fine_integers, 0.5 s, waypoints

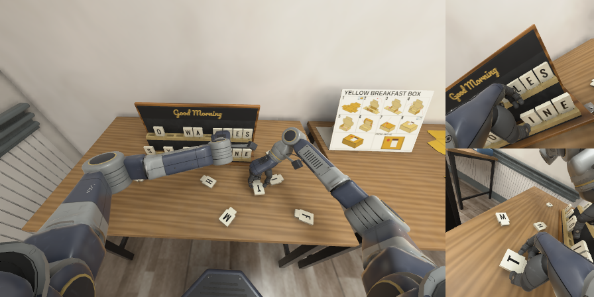R 466 -128 833, -24 -3 -97, -13 99 0, 22, tips 15 21 124, 15 73 125, 6 43 65, -10 40 58, -21 40 53. L 603 9 910, 31 -6 -95, -95 -11 -30, 41, tips 16 -19 124, 23 -75 125, 6 -75 125, -10 -40 67, -21 -39 59. Base. Camera 115 3 1418, 69 3 -72, 4 -100 0
46643,-12803,83340,1839,-28878,202,2223,1524,2090,12418,1480,7286,12522,633,4339,6515,-965,4047,5825,-2124,3967,5311,60333,850,91050,-21914,19805,-4099,4148,1551,-1896,12434,2349,-7550,12547,611,-7539,12521,-978,-4034,6654,-2090,-3900,5935,0,0,0

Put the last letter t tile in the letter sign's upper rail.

47281,-10613,87730,-2215,-28639,-997,768,1549,2823,12310,1563,6576,12428,633,4439,6362,-977,4051,5811,-2109,4039,5211,59088,1771,92533,-29291,16929,-3291,4078,1544,-1933,12438,2330,-7550,12571,639,-7566,12535,-962,-4058,6615,-2063,-3900,5916,-2,-8,0
